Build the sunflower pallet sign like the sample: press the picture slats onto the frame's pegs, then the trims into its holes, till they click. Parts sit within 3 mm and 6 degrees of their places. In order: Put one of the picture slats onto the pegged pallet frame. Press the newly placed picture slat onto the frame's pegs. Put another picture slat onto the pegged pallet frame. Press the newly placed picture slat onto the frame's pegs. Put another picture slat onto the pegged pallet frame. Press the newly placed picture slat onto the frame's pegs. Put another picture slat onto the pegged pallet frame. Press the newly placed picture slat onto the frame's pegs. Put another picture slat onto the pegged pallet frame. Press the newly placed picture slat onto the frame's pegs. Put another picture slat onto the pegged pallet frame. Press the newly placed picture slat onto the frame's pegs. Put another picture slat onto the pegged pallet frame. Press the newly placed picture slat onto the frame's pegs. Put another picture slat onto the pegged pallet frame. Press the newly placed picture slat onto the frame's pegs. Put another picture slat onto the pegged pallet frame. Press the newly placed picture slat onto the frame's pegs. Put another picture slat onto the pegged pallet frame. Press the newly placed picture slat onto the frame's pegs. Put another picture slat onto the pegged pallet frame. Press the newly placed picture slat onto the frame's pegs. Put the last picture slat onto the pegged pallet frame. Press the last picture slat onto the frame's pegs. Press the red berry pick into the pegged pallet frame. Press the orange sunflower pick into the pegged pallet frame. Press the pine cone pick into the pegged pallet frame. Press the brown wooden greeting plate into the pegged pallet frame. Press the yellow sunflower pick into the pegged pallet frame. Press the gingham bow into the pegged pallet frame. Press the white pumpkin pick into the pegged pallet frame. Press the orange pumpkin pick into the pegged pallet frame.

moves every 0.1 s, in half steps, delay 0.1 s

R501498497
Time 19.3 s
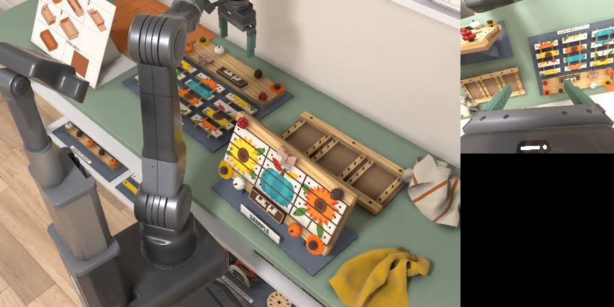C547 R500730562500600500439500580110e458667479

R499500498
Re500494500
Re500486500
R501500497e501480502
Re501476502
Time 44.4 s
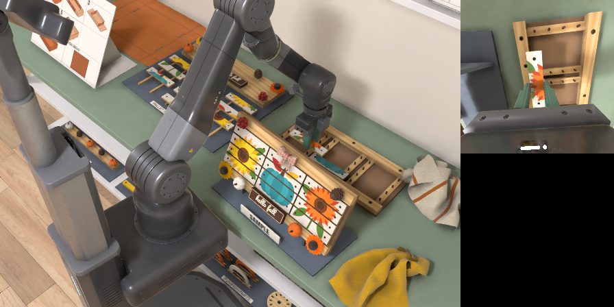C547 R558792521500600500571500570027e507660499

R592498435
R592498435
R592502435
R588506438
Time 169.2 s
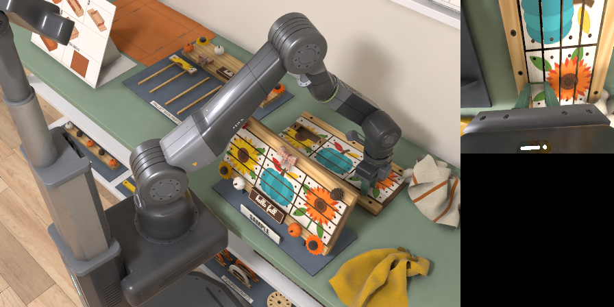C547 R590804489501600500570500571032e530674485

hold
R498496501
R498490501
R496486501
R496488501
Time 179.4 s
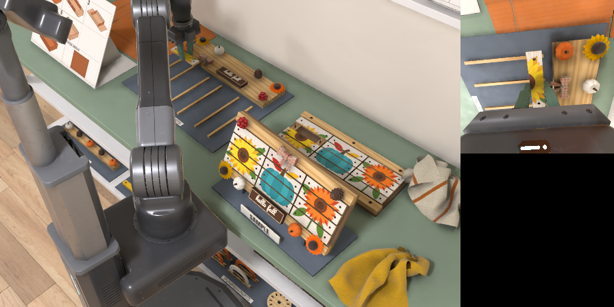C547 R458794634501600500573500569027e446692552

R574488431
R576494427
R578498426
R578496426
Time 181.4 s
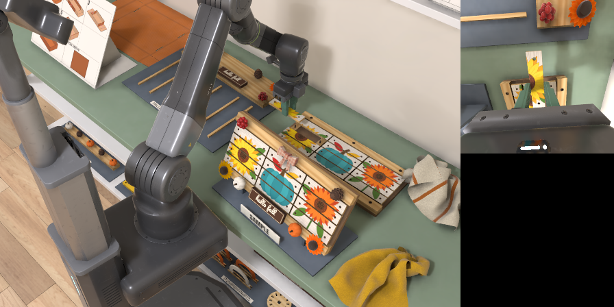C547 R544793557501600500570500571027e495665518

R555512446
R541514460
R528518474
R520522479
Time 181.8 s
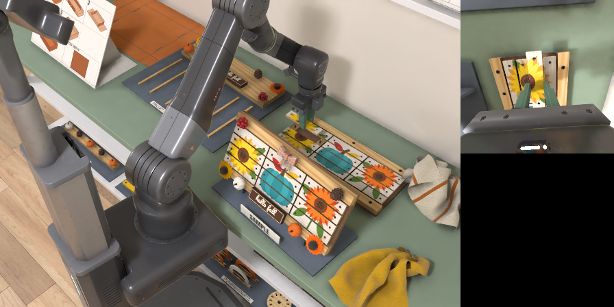C547 R554796548501600499570500571027e503667515

R513520487
R504516492
R501508497
R499504498
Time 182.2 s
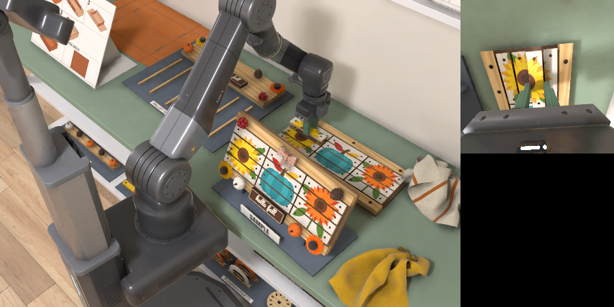C547 R555800546501600499570500571027e505669516

hold
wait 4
R498500501
hold
hold
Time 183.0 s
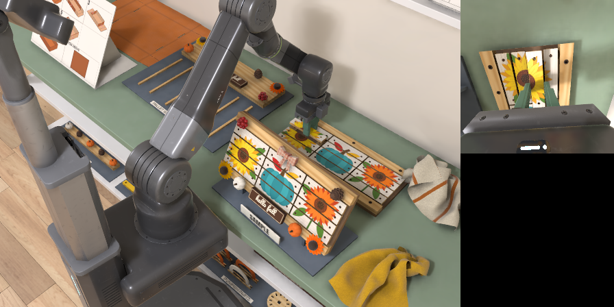C547 R555800546501600499570500571027e505669516

hold
R499506498
R499512498
R499514498
R499510498
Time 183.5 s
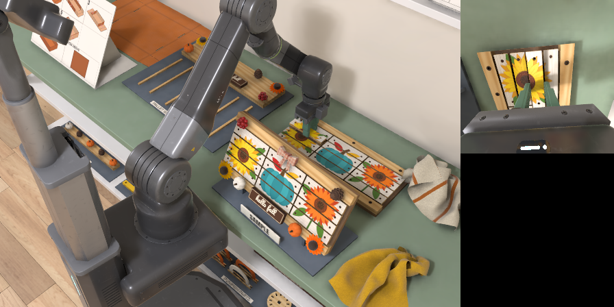C547 R555802546501600499570500571027e506671517

R499504498
R499500498
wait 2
R499498498500500500510
R499498498500500500507
hold
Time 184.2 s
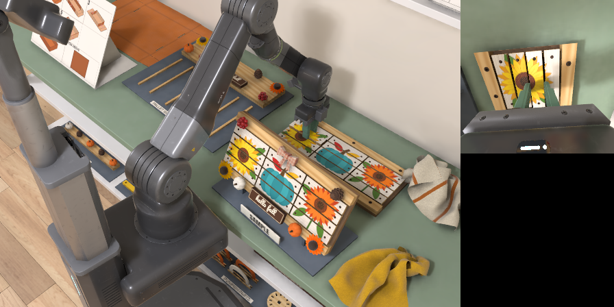C547 R555804546501600499570500571027e506671517

hold
hold
hold
R499494498
R497488499
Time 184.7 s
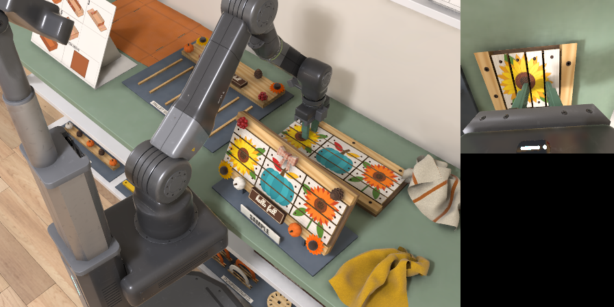C547 R555803546501600499570500571034e506671517

R497486499501500502480
R497492499
R499498498500500500500
hold
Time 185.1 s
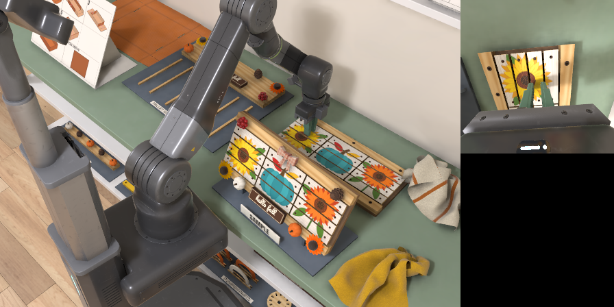C547 R555801546500600500570500571014e506670516

R499502498
R499510498
R499516498
R500518500
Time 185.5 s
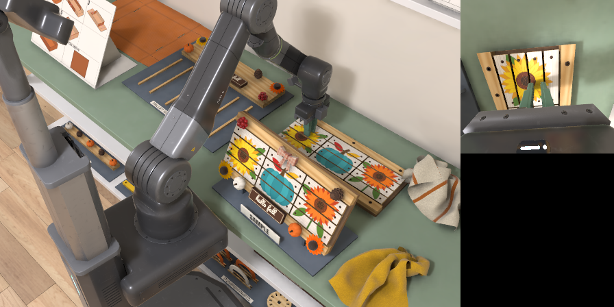C547 R555803546501600499570500571014e506671517

R500520500
R500526500
R499528498
hold
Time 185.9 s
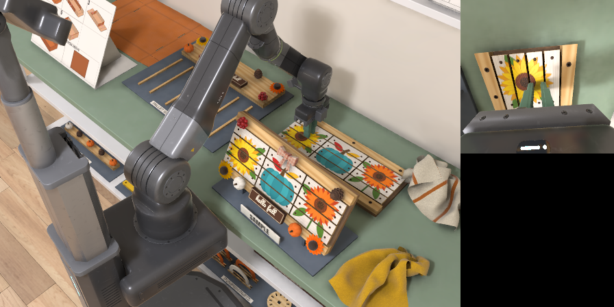C547 R555804546501600500570500571014e507672517

hold
R499514498
R499496498
R499472498
R497448499
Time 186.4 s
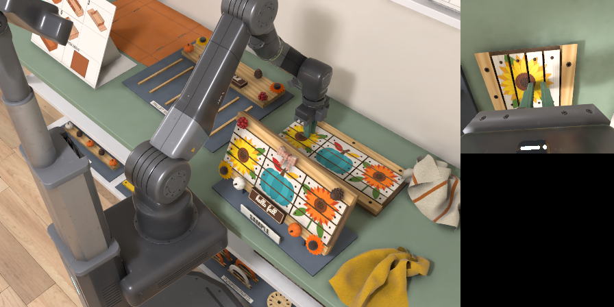C547 R555803546500600499570500571014e506670516

R493442504
R489450512502500499532
R479462526
R466470540
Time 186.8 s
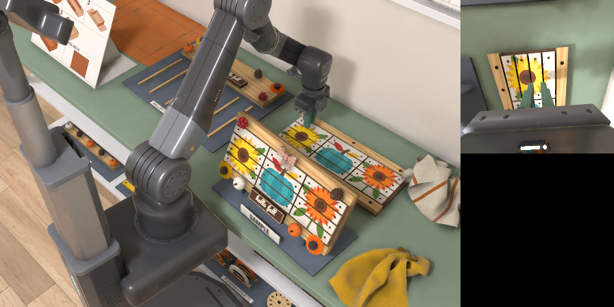C547 R554792549501600500570499571014e500664514

R451480560500502500500
R440486575
R434494581
R435498583500502500500
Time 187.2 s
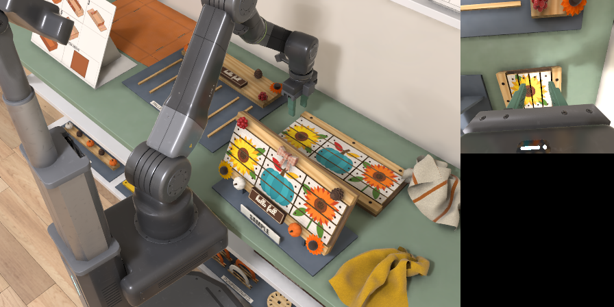C547 R542788563501600500571499571046e492664520

R435502583
R436504580500502500500
R443506570
R454510558501502502500
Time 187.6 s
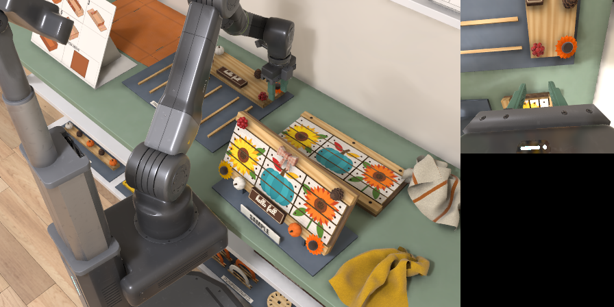C547 R528789580501600499572500570046e484668528

R466516542
R476518528
R484518516
R493512504
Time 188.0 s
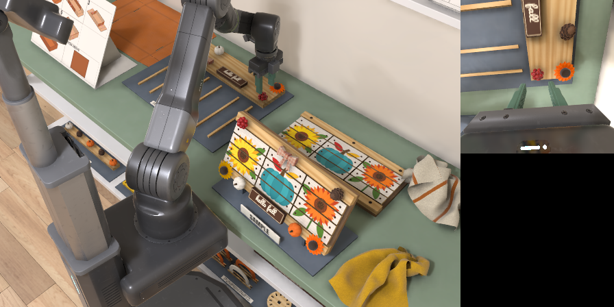C547 R521793589501600499572500569046e481672533

R499508498
R499506498
hold
hold
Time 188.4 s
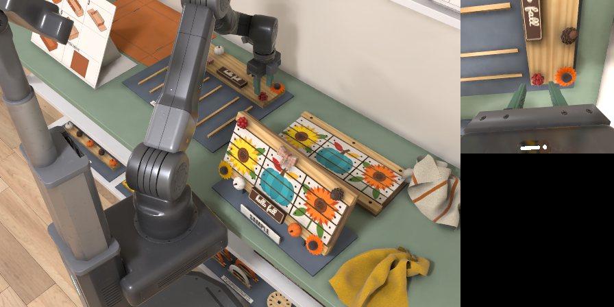C547 R521795590501600499572500569046e482673534

hold
hold
R501498497
R502498496
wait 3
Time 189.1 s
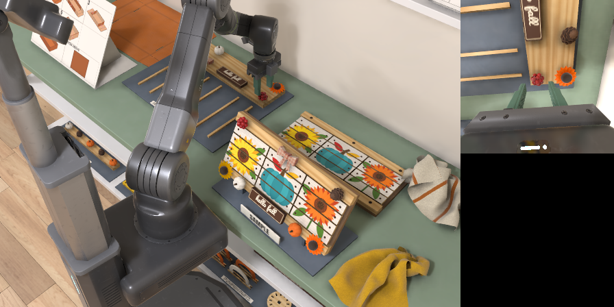C547 R521795590501600499572500569046e482673534

R499514498
R500530500
R500538500
R501534497
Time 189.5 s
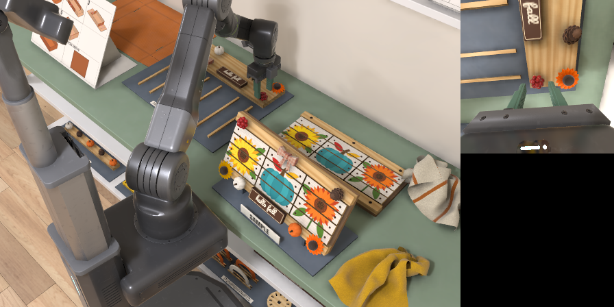C547 R521800590500600499572500569046e483676536

R499524496
R499514496
hold
hold
